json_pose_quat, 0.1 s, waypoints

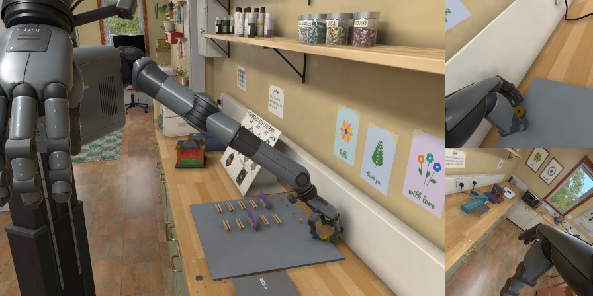R 479 -500 530, -1 0 -100, 50 -87 -1, 96, tips 17 -13 122, 29 106 123, 6 107 125, -18 107 121. L 719 274 24, 0 0 -100, -100 -5 0, 34, tips 16 -22 123, 26 -73 124, 6 -73 124, -13 -40 67. Base. Camera 740 -762 660, -31 89 -32, 94 33 0
{"right": {"position": [0.479, -0.500, 0.530], "rotation": [0.001, -0.966, -0.259, 0.004], "gripper": 0.096, "thumb": [0.017, -0.013, 0.122], "index": [0.029, 0.106, 0.123], "middle": [0.006, 0.107, 0.125], "ring": [-0.018, 0.107, 0.121]}, "left": {"position": [0.719, 0.274, 0.024], "rotation": [0.000, 0.726, -0.688, 0.001], "gripper": 0.034, "thumb": [0.016, -0.022, 0.123], "index": [0.026, -0.073, 0.124], "middle": [0.006, -0.073, 0.124], "ring": [-0.013, -0.040, 0.067]}, "base": [0.000, 0.000, 0.000]}

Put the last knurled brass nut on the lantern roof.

{"right": {"position": [0.480, -0.500, 0.529], "rotation": [0.001, -0.966, -0.260, 0.003]}, "left": {"position": [0.717, 0.273, 0.022], "rotation": [0.003, 0.729, -0.685, 0.005], "gripper": 0.027, "thumb": [0.017, -0.027, 0.124], "index": [0.026, -0.069, 0.124], "middle": [0.006, -0.068, 0.124]}, "base": [0.000, 0.000, -0.001]}
